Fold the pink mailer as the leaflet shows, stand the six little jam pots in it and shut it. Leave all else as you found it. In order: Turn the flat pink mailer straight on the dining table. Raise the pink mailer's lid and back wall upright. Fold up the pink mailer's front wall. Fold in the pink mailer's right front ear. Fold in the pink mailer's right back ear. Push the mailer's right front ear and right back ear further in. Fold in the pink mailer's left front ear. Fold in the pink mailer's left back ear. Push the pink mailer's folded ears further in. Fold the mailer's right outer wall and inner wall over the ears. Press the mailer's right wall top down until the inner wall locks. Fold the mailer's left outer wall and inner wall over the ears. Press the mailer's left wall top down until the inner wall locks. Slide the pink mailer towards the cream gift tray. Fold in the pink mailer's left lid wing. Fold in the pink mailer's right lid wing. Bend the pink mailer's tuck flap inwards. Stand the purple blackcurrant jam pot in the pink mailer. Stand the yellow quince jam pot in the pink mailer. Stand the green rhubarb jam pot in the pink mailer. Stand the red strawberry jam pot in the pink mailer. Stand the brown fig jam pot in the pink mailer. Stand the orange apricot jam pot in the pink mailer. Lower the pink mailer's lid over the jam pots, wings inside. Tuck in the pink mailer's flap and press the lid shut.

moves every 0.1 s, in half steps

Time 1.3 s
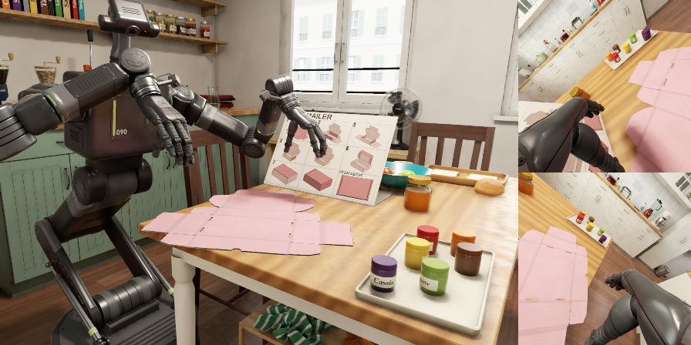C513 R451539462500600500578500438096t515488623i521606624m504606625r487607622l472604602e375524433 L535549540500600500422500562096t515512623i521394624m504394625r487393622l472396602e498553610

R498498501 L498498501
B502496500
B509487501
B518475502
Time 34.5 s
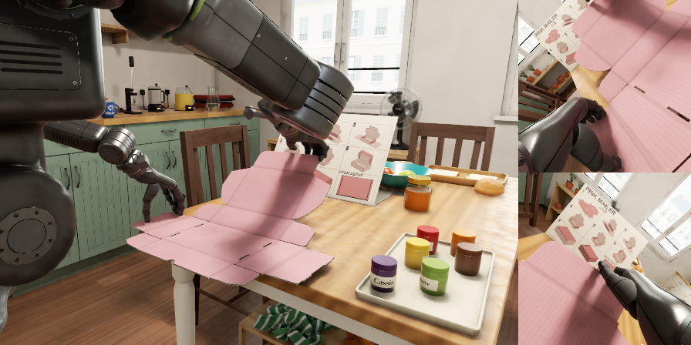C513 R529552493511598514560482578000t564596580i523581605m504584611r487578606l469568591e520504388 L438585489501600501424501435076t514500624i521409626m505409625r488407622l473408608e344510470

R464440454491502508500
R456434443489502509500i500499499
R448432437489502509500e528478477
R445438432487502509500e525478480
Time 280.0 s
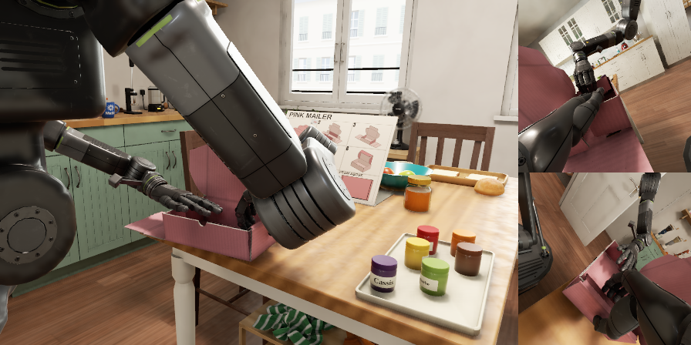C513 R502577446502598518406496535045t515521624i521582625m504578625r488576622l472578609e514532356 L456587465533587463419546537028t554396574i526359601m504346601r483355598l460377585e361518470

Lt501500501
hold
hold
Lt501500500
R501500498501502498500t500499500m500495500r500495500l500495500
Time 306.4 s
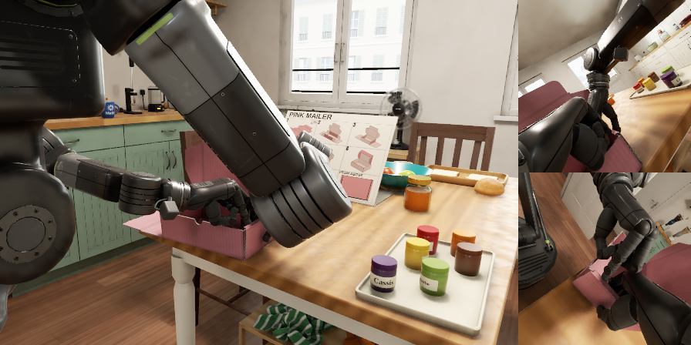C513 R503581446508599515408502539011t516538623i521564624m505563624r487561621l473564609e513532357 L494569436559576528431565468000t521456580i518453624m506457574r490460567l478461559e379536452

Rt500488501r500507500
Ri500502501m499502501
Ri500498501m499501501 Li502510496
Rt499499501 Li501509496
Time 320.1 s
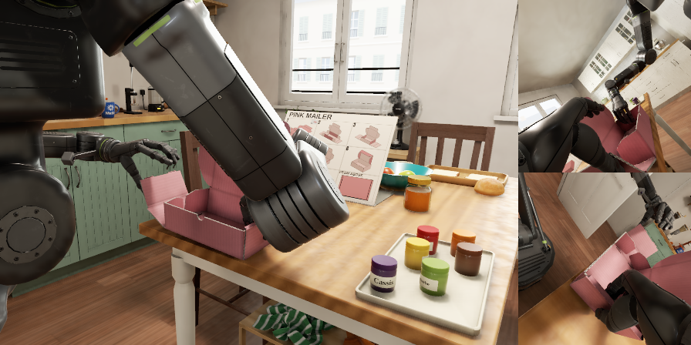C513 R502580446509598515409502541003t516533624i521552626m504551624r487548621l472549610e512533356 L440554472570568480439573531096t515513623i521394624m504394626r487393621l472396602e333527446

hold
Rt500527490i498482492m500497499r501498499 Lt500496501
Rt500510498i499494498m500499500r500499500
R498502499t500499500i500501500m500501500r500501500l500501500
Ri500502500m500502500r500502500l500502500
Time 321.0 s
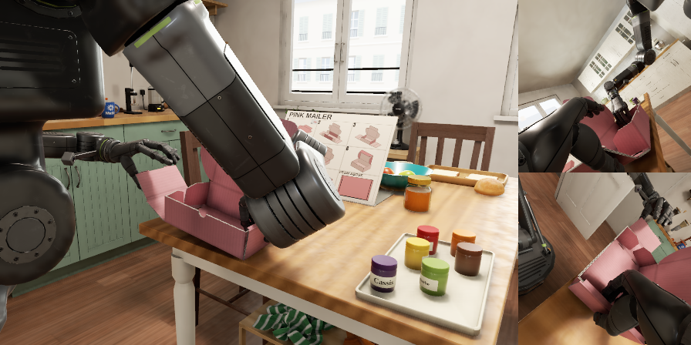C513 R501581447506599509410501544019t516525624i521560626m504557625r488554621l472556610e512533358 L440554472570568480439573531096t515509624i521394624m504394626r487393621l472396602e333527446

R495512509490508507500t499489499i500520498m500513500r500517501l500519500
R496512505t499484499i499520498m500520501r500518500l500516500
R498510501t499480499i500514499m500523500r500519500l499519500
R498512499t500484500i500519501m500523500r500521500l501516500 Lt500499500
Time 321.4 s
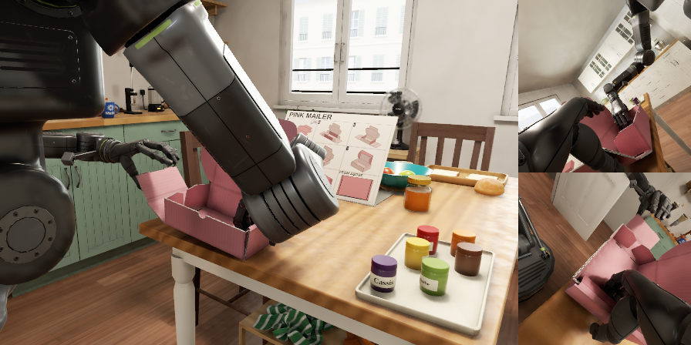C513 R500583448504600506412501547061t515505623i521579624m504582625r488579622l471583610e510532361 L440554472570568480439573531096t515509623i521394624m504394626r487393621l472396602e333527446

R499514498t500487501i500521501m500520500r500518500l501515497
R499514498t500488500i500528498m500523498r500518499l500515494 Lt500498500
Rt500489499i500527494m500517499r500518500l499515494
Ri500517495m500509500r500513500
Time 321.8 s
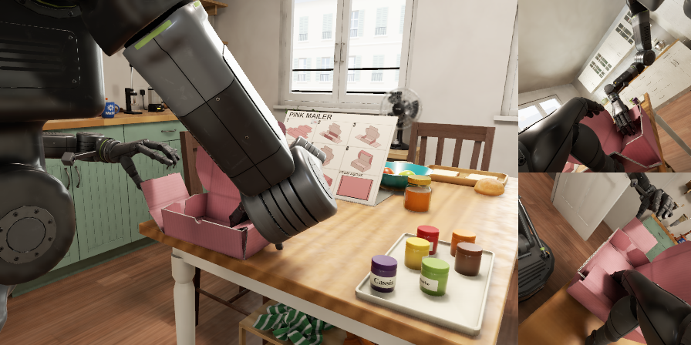C513 R500584448503600506411500546096t515489623i521611621m504606624r487604622l472603603e510533361 L440554472570568480439573531096t515509623i521394624m504394626r487393621l472396602e333527446

Ri500501500m500504501l500504498
Ri500493503m500502501
Rl500502499
Ri500495502
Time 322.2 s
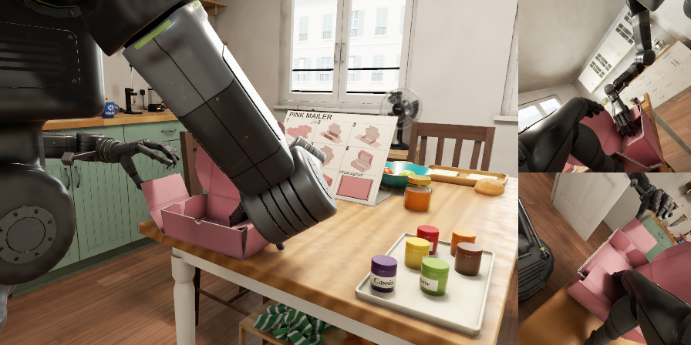C513 R500584448503600506411500546096t515488623i521608623m504608625r487607622l472605602e510533361 L440554472570568480439573531096t515509623i521394624m504394626r487393621l472396602e333527446

hold
Ri501497501
Rm500500501
hold
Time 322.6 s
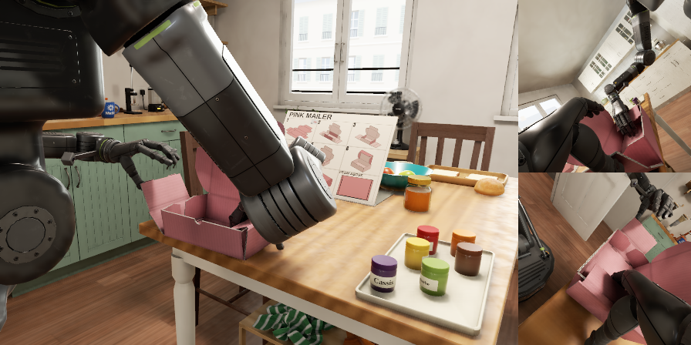C513 R500584448503600506411500547096t515488623i521605624m504608625r487607622l472605602e510533361 L439554472570568480439573531096t515509623i521394624m504394626r487393621l472396602e333527446

Lt500499500
Ri500499500
Ri500498501m500499500
Ri500496501
Ri499495502
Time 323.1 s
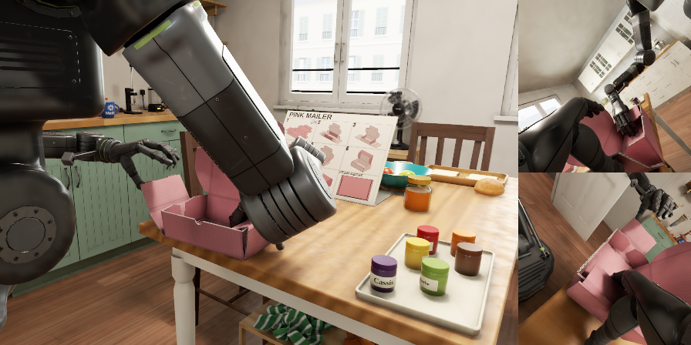C513 R500584448503600506411500546096t515488623i521603625m504607626r487607622l472605602e510533361 L440554472570568480439573531096t516509623i521394624m504394626r487393621l472396602e333527446

hold
Ri500496501
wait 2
Ri500499500m500501499
Ri500498500
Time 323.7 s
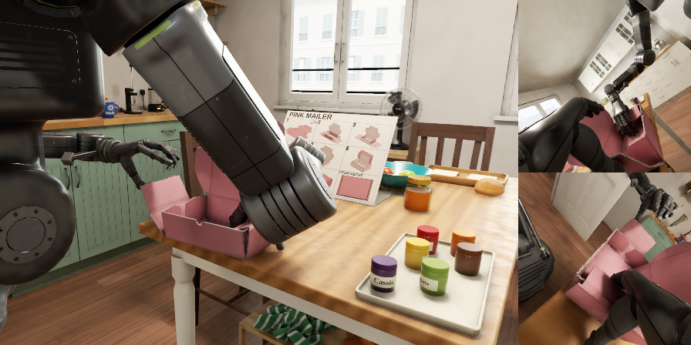C513 R500584448503600506411500546096t515488623i521599626m504606625r487607622l472605602e510533361 L440554472570568480439573531096t516509623i521394624m504394626r487393621l472396602e333527446

Ri500498501
Ri500498501
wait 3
Rm500500501
hold
hold
Ri500499500
hold
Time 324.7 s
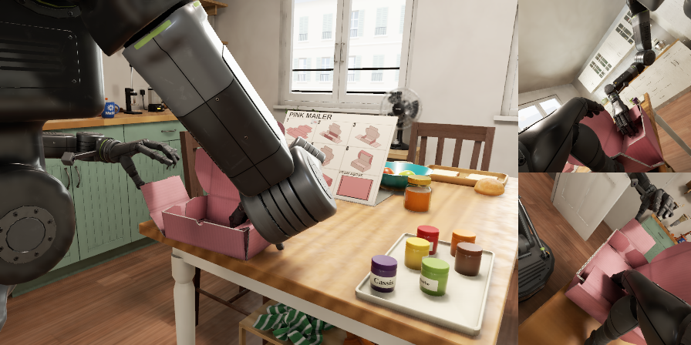C513 R500584448503600506411500546096t515488623i521598626m504607625r487607622l472605602e510533361 L440554472570568480439573531096t516509623i521394624m504394626r487393621l472396602e333527446

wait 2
Rm500499500
Rt501501500 L495508503498500499500
L483526509492496498500
Ri499499500 L470542518489494495500
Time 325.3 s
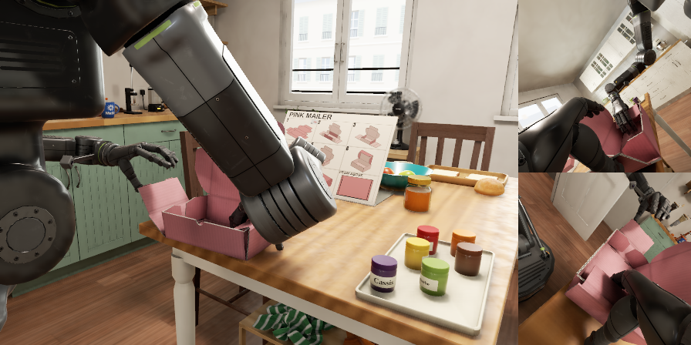C513 R500584448503600506411500546096t516489623i521599626m504607625r487607622l472605602e510533361 L437557473571567479439574528096t515509623i521394624m504394626r487393621l472396602e333527445

Rt499499500 L462546522489492495500
Ri500498501 L455540526491494495500
Ri500497501 L444530527492496498500t500501501e492496498
Ri500498500m500499500 L442506527494498498500t500503500e480484503
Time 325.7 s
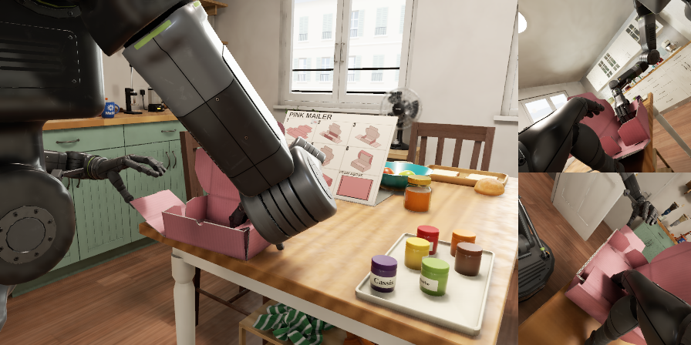C513 R500584448503600506411500546096t515487623i520598626m504606625r488607622l472605602e510533361 L428564478574563477441578521096t515510624i521394624m504394626r487393621l472396602e334529442

Ri500499500 L445472524t500503500e467472505
L471456512498504506500e471468514
Ri500497501 L511462499499510518500t500501500
Rt501501500i500498500 L550486486498516529500
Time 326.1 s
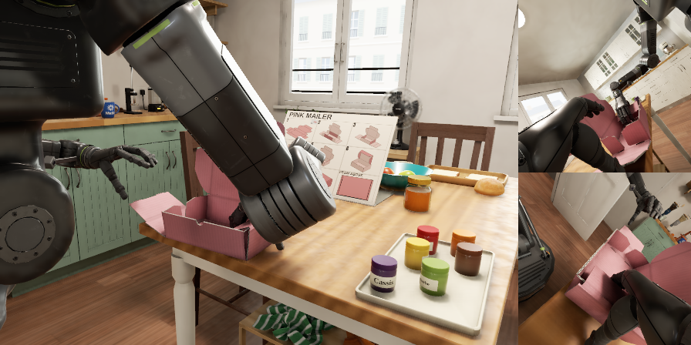C513 R500584448504600506411500546096t515487623i520598626m504606625r488607622l472605602e510533361 L424558480569567474436574523096t515512623i521394624m504394626r487393621l472396602e329524445

L573506480498520535500
L581518478498522537500
Rt500499500 L585524475498522537500
Ri501497501 L585526475498520535500
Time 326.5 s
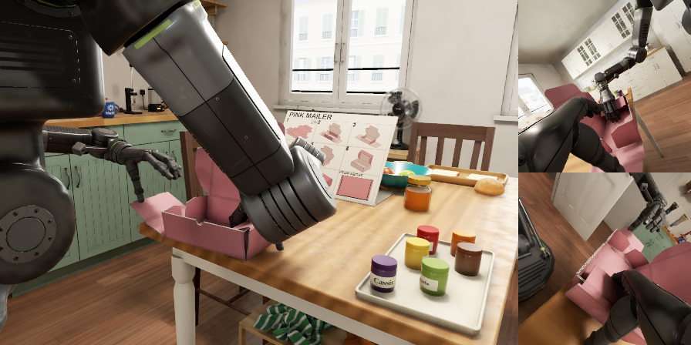C513 R500584448503600506411500546096t516488623i520599626m504606625r488607622l472605602e510533361 L439563475546581464424557532096t515512623i521394624m504394626r487393621l472396602e339523456

L588532471499520533500
Ri500496501 L583532474498516527500
Ri500495501 L567532478e572510519
Rt499501500 L544524484500502506500
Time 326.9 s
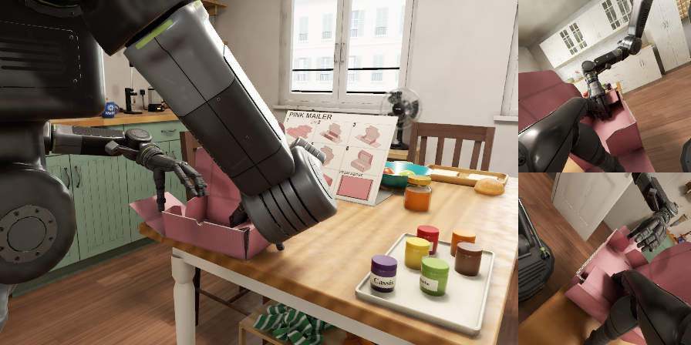C513 R500584448503600506411500546096t516487623i521598626m504606625r488607622l472605602e510533361 L453570471530586459420546538096t515512623i521394624m504394626r487393621l472396602e356525462

L519512491
Ri500494501
Rm500501500
hold
Ri500494501
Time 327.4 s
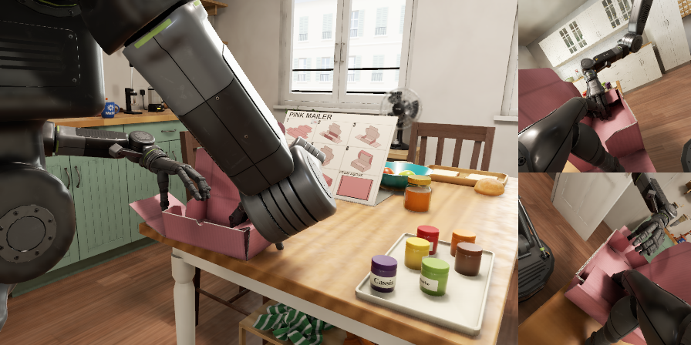C513 R500584448503600506411500546096t515488623i521597626m504607625r488607622l472605602e510533361 L454571470530586460420546538096t515512623i521394624m504394626r487393621l472396602e358526462

hold
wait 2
Lt509495502i500496499m500499500
Lt538473500i502485493m500490498r500496499l500499499
Lt557442486i503476486m500477495r498488495l497496497
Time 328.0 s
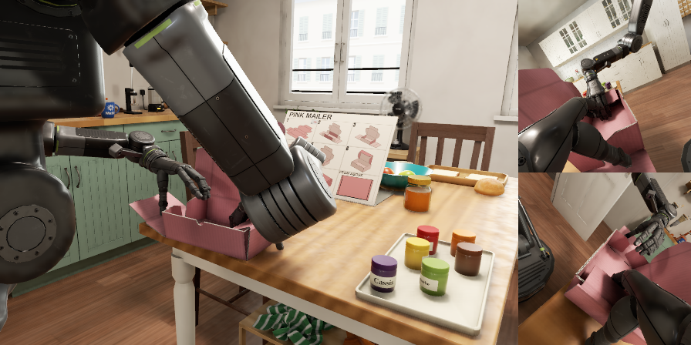C513 R500584448503600506411500546096t515488623i521597626m504607625r488607622l472605602e510533361 L454571470530586460420546538095t542496625i522385620m504387625r487390621l472396603e358526462

Lt547419465i505471479m500466487r496472484l493488491
Lt506415454i504477479m500466479r496472482l490482485
Lt481440465r497482488l491485485
Li501493492r499491492
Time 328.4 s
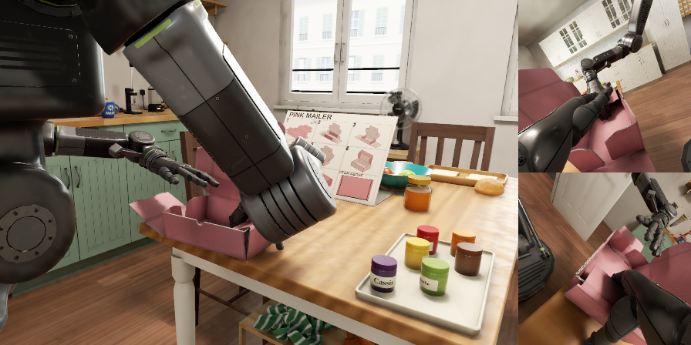C513 R500584448503600506411500546096t515488623i521597626m504607625r488607622l472605602e510533361 L454571470530586460420546538032t564401576i526360602m504349604r483360602l462380589e358526462

Lt488492497i500496495m500497496r499495494
Lt495497499
Lm500499499
Lt498499500
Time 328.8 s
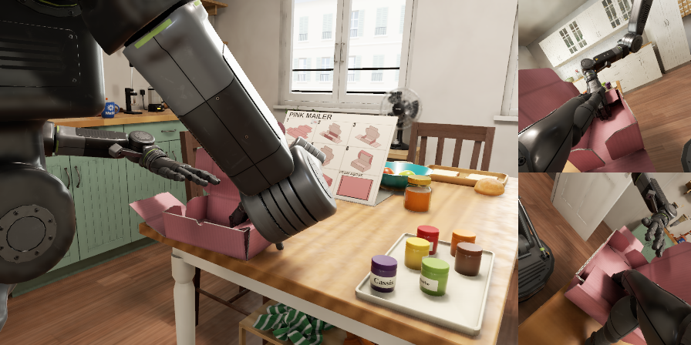C513 R500584448503600506411500546096t515488623i521597626m504607625r488607622l472605602e510533361 L454571470530586460420546538028t556396574i526360601m504347602r482356597l461380589e358526462

Lt499500500i501497496
hold
hold
hold
hold
hold
Ri501495501
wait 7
Ri500494501
hold
hold
hold
hold
hold
hold
Ri500495501
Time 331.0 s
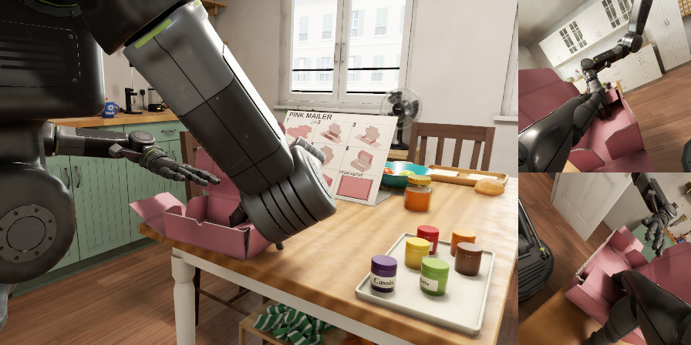C513 R500584448503600506411500546096t515488623i521597626m504607625r488607622l472605602e510533361 L454571470530586460420546538028t555396574i527359601m504347602r482356597l461379588e358526462

hold
hold
hold
Ll500498497
hold
hold
hold
hold
hold
hold
hold
Ri499495501
hold
hold
Ri500495501
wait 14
Ri501496501
hold
hold
Ri500495501
Ri500496501 L501508498
L501528496
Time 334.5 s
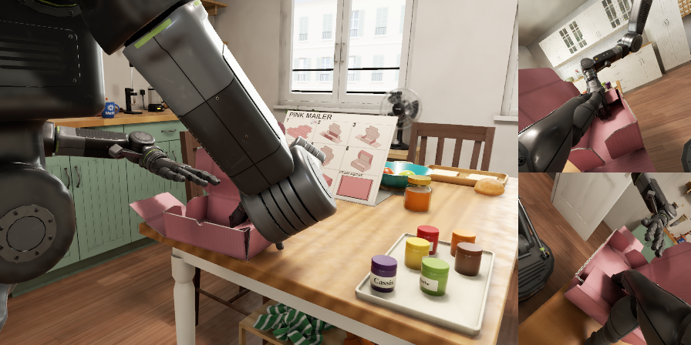C513 R500584448503600506411500546096t515488623i521596627m504607625r488607622l472605602e510533361 L454572470530586460420546538029t555396574i527359600m504347602r482356597l461379588e358526462

Ri500497500 L502546494
Ri500498500 L504556495
L504550495500498500500
L503538497
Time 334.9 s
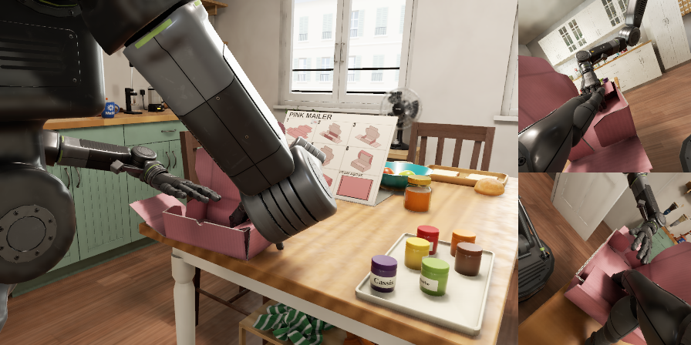C513 R500584448503600506411500546096t515488623i521597626m504607625r487607622l472605602e510533361 L455582469530586459419546537029t555396574i527359600m504347602r482356597l461379588e362529460

L501526498
L501520498
L499516498502500499500
L499510498
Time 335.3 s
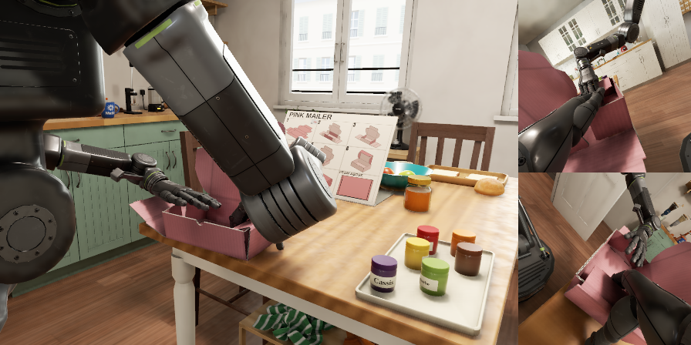C513 R500584448503600506411500546096t515488623i521597626m504607625r488607622l472605602e510533361 L455586469531586460420546538029t555396574i527359600m504347602r482356597l461379587e364531458

L499508498
L497508495502500499500
Ri500496501 L497508495l499498497
hold
